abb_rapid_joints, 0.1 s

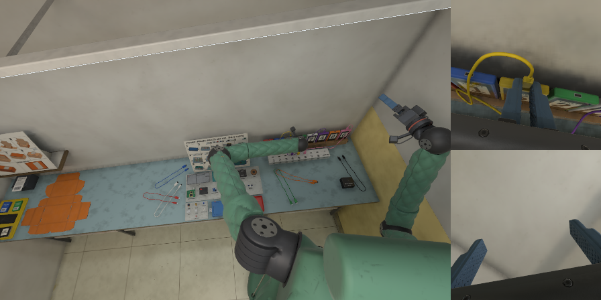R joints 37 6 -12 128 36 -77 -138, 758 -38 737, 75 65 -14, -42 62 66, 110. L joints 52 42 -80 94 13 -74 94, 867 293 173, 63 34 -70, 48 -88 0, 11. Torso joints 933. Base. Camera -2 228 1422, 42 30 -85, 42 -90 -11
T_ROB_R: MoveAbsJ [36.9,6.3,-12.2,128.0,36.4,-76.8,-138.0], vmax, fine, tool0;
T_ROB_R: g_MoveTo 110.0;
T_ROB_L: MoveAbsJ [51.7,42.3,-80.0,93.6,12.5,-73.7,94.5], vmax, fine, tool0;
T_ROB_L: g_MoveTo 11.3;
Set_torso [933.1];
Set_base [0.0,0.0,0.0];

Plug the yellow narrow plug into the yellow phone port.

T_ROB_L: MoveAbsJ [51.8,42.3,-79.9,93.7,12.6,-73.8,94.4], vmax, fine, tool0;
T_ROB_L: g_MoveTo 24.3;
